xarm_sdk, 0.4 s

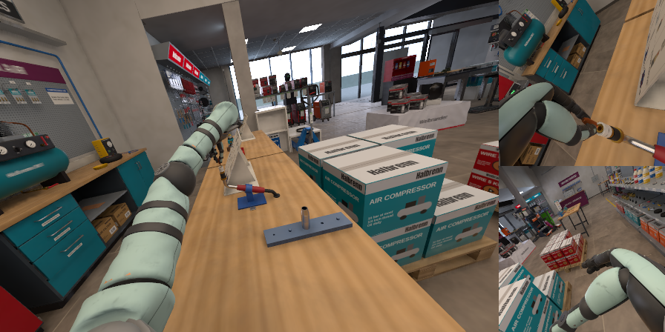R 385 -243 340, 73 58 -36, 57 -81 -14, 81, tips 13 -10 103, 18 89 104, 3 90 105. L 524 652 230, -1 0 -100, 31 -95 0, 0, tips 14 -30 104, 13 -47 105, 5 -38 53. Base. Head 47 12. Camera 202 69 440, 59 72 -37, 71 -68 -19
right.set_servo_cartesian([384.7, -242.8, 340.3, -159.6, -67.1, 16.3])
right.set_gripper_position(850)
right.move_thumb(12.6, -10.3, 103.3)
right.move_index(17.8, 89.0, 104.3)
right.move_middle(3.4, 89.6, 105.3)
left.set_servo_cartesian([524.2, 651.6, 230.2, -179.8, 0.3, 18.2])
left.set_gripper_position(0)
left.move_thumb(13.8, -30.1, 104.0)
left.move_index(13.4, -47.4, 105.3)
left.move_middle(5.4, -37.7, 52.9)
base.move(0.0, 0.0, 0.0)
head.move(47.2, 11.8)

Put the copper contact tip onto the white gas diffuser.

right.set_servo_cartesian([384.8, -243.0, 340.2, -159.5, -67.1, 16.2])
left.set_servo_cartesian([522.1, 651.2, 224.7, -180.0, -0.3, 18.2])
left.move_thumb(14.9, -39.5, 101.0)
left.move_index(15.0, -37.7, 101.6)
left.move_middle(5.4, -37.7, 52.8)
